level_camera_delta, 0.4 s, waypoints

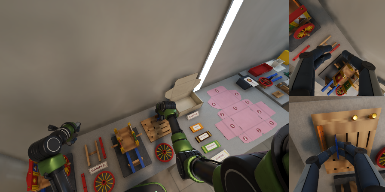R 123 909 509, 3 100 -5, 44 -6 -90, 0, tips 0 -8 145, 12 8 147, -12 8 146. L -364 672 276, -19 94 30, 34 -22 91, 26, tips 0 22 145, 12 -20 146, -12 -21 146. Base. Head -10 51. Camera 1793, 0 78 62, 100 0 0

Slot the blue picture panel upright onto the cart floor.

R476437485500485500501t500512494i500489495m500491496 L500500500500500500499t500499500i500500500m500502500 B500500500
